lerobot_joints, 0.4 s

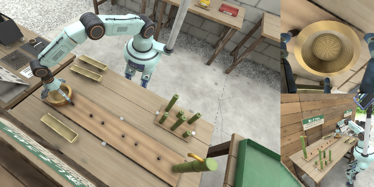R joints 34 61 53 4 59 68, 533 -381 71, -1 0 -100, -24 -97 1, 142, tips 0 -96 138, 83 48 137, -83 48 138. Torso joints 277. Base. Camera 828 215 891, -53 -9 -84, -34 94 11
{"j1.pos": 34.1, "j2.pos": 61.5, "j3.pos": 53.2, "j4.pos": 4.5, "j5.pos": 59.2, "j6.pos": 67.9, "grip.pos": 100, "thumb_x.pos": 0.0, "thumb_y.pos": -96.1, "thumb_z.pos": 137.8, "index_x.pos": 83.4, "index_y.pos": 47.8, "index_z.pos": 137.4, "middle_x.pos": -83.4, "middle_y.pos": 48.0, "middle_z.pos": 137.8, "t1.pos": 277.2, "forward.pos": 0.0, "left.pos": 0.0, "turn_left.pos": 0.0}

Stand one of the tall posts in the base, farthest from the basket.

{"j1.pos": 33.9, "j2.pos": 58.3, "j3.pos": 55.4, "j4.pos": 4.4, "j5.pos": 60.2, "j6.pos": 67.7, "grip.pos": 100, "thumb_x.pos": 0.0, "thumb_y.pos": -88.8, "thumb_z.pos": 142.1, "index_x.pos": 78.9, "index_y.pos": 45.5, "index_z.pos": 140.7, "middle_x.pos": -78.3, "middle_y.pos": 45.9, "middle_z.pos": 140.9, "t1.pos": 277.2, "forward.pos": 0.0, "left.pos": 0.0, "turn_left.pos": 0.0}
